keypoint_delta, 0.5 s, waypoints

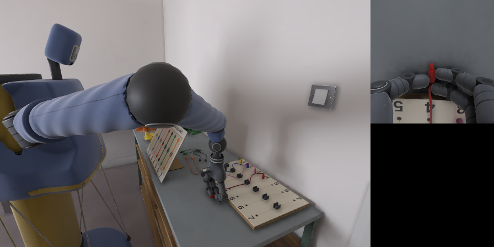R 134 563 678, 0 100 0, -36 0 93, 6, tips 0 -17 159, 15 14 160, -15 9 161. Base. Camera 566, 0 29 96, 100 1 0

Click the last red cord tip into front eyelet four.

R500501500498499504502499495t500502499i500500500m500498500 B500501500
